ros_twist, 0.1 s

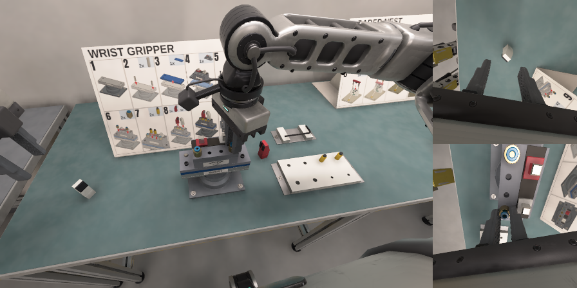R 350 -111 1013, 0 0 -100, 96 26 0, 16. L 379 280 1033, 0 0 -100, 100 -9 0, 46. Base. Head -13 50. Camera 115 -18 1308, 63 -15 -76, -23 -97 0

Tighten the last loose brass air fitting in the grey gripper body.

right_twist: {linear: {x: 0.000, y: 0.000, z: 0.000}, angular: {x: 0.00, y: 0.00, z: 0.00}}
right_gripper: {position: 0.031}
left_twist: {linear: {x: 0.000, y: 0.000, z: 0.000}, angular: {x: 0.00, y: 0.00, z: 0.00}}
left_gripper: {position: 0.046}
cmd_vel: {linear: {x: 0.000, y: 0.000}, angular: {z: 0.00}}
head: {pan: 0.00, tilt: 0.00}
